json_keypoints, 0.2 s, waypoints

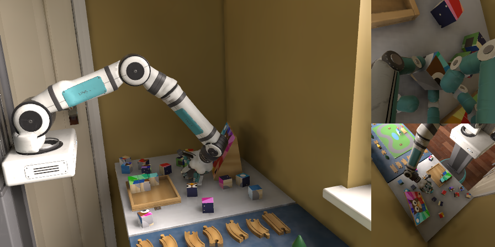R 614 145 34, -21 71 -67, 95 31 2, 36, tips 0 -31 147, 26 -8 108, 13 20 147, -13 19 147, -25 -8 108. Base. Camera 258 -1185 631, 24 93 -27, 96 -26 -6
{"arm": {"points": [639.2, 59.9, 114.2, 586.8, 136.5, 33.2, 640.4, 153.9, 34.4], "thumb": [0.0, -31.5, 147.4], "index": [25.9, -8.2, 108.3], "middle": [13.3, 19.5, 147.0], "ring": [-13.2, 19.3, 147.4], "little": [-25.4, -8.2, 108.3]}, "base": [0.0, 0.0, 0.000]}

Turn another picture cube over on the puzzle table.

{"arm": {"points": [639.2, 60.1, 114.7, 593.4, 138.7, 33.5, 633.8, 151.7, 34.5], "thumb": [0.0, -19.4, 142.5], "index": [26.0, -8.2, 108.3], "middle": [10.1, 9.6, 142.6], "ring": [-9.8, 10.3, 143.6], "little": [-25.5, -8.2, 108.2]}, "base": [-0.1, 0.0, 0.000]}
